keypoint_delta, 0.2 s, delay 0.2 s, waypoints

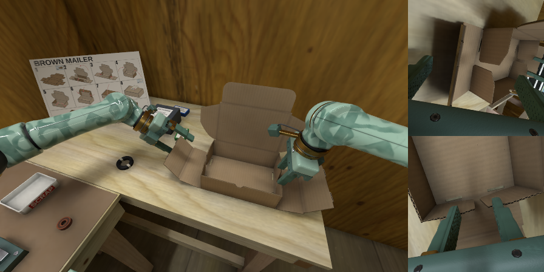R 229 400 277, -11 99 12, 29 -8 95, 43. L -81 394 388, 75 66 -4, 64 -74 -20, 110. Base. Head 16 42. Camera 480, 0 67 74, 100 0 0

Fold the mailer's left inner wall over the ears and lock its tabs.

R499514501499500496503499505 L534526495503492499507497497 B500500500
